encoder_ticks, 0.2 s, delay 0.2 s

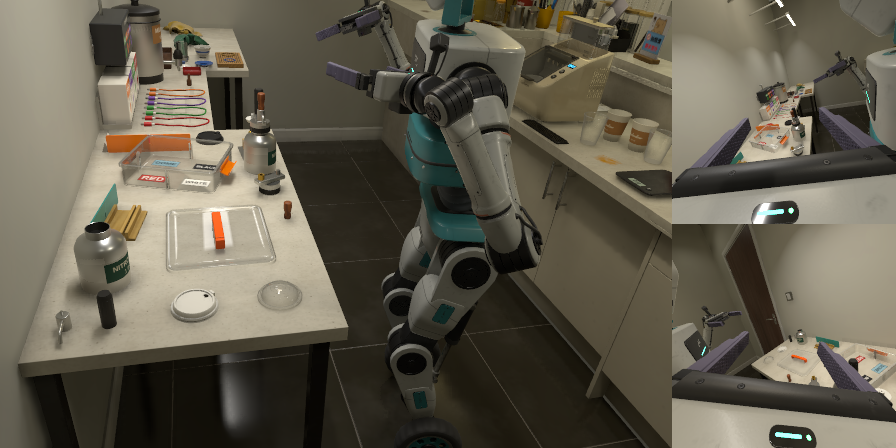R joints -2 43 57 120 -50 89 -7, 331 -313 1227, 48 88 -7, 79 -46 -41, 128. L joints -16 46 67 138 -45 73 -31, 289 238 1252, 49 -87 -7, -87 -48 -12, 128. Torso joints 388. Base. Camera 358 1304 1521, -3 -86 -50, -100 0 7
2031,2541,2697,3414,1476,3063,1965,128,1871,2572,2807,3622,1540,2880,1698,128,388,0,0,2048

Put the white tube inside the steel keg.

2031,2542,2694,3416,1475,3061,1965,128,1871,2571,2809,3622,1540,2881,1699,128,388,0,0,1950
